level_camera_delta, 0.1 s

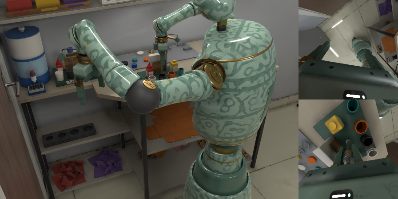R 50 775 1528, 2 100 0, 7 0 -100, 24. L -211 564 896, 0 100 0, 39 0 92, 110. Base. Camera 889, -2 56 83, 100 3 0

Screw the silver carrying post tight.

R499499499502554499476 L499500500 B500500500
